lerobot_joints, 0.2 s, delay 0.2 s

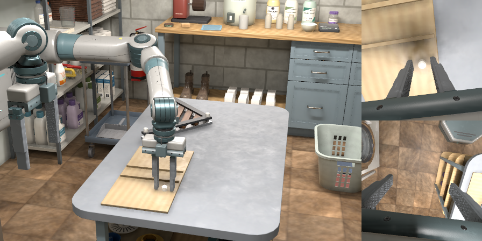R joints 120 70 -92 110 -71 110 -136, 477 -440 323, 0 0 -100, 0 100 0, 128. L joints 93 8 -109 77 97 -73 -21, 654 -23 24, 0 0 -100, 100 2 0, 39. Torso joints 735. Base. Camera 1019 -1348 815, -21 90 -38, 97 23 1
{"right_j1.pos": 120.0, "right_j2.pos": 70.0, "right_j3.pos": -92.4, "right_j4.pos": 110.4, "right_j5.pos": -70.8, "right_j6.pos": 110.2, "right_j7.pos": -136.3, "right_grip.pos": 100, "left_j1.pos": 92.9, "left_j2.pos": 7.6, "left_j3.pos": -108.8, "left_j4.pos": 77.2, "left_j5.pos": 96.9, "left_j6.pos": -72.7, "left_j7.pos": -20.7, "left_grip.pos": 31, "t1.pos": 735.3, "forward.pos": 0.0, "left.pos": 0.0, "turn_left.pos": 0.0}

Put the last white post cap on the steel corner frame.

{"right_j1.pos": 120.0, "right_j2.pos": 69.9, "right_j3.pos": -92.4, "right_j4.pos": 110.3, "right_j5.pos": -70.8, "right_j6.pos": 110.1, "right_j7.pos": -136.3, "right_grip.pos": 100, "left_j1.pos": 92.8, "left_j2.pos": 7.9, "left_j3.pos": -108.7, "left_j4.pos": 77.5, "left_j5.pos": 96.8, "left_j6.pos": -72.4, "left_j7.pos": -20.7, "left_grip.pos": 0, "t1.pos": 735.3, "forward.pos": -0.1, "left.pos": 0.0, "turn_left.pos": 0.0}
